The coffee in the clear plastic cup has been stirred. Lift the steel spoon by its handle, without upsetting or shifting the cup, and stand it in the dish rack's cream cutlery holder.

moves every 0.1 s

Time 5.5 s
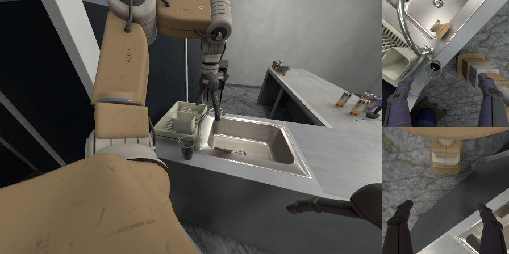C536 R558568260500600500452500588126t500426646i500574647e567490204 L516563369500600500548500412126t500575646i500426647e468490340

R499499498 L499498498t500499500i500501500
L496500498501498499500t500488500i500512500
L490504499502494498500e484501501
L481507500504490496500t500489500i500511500e471502500
R499499498 L475510500505486494500t500493500i500510500e461505499
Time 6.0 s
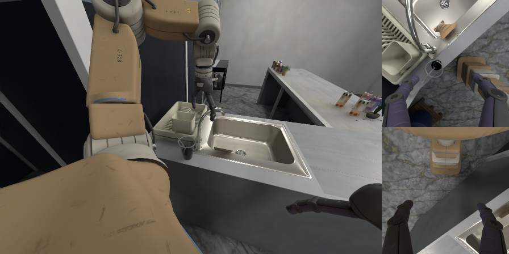C536 R558568260500600500452500588126t500426646i500574647e567490205 L510566370504600504557501418106t500562646i500439647e461491340

L472512500506484493500t500494500i500511500e456509498
L471513500506484492500t500495500i500511500e456513498
L472513500505484492500t500494500i500511500e457515496
L472514500505484492500t500493500i500511500e458520496
L472513500504484492500t500493500i500511500e458530500
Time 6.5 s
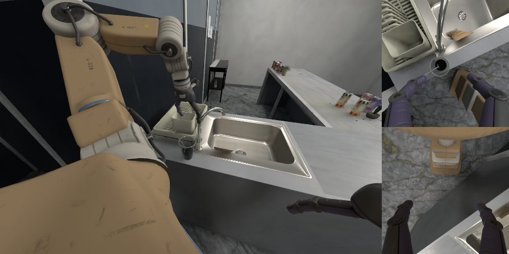C536 R558567260500600500452500588126t500426646i500574647e568490205 L496574371516597517579497439080t500552647i500455647e437498339

L472513500504484491500t500492500i500511500
L471513500504484491500t500492500i500512500
L472512500503485491500t500492500i500512500
L472512500503485490500t500492500i500512500
L472513500503485490500t500491500i500511500
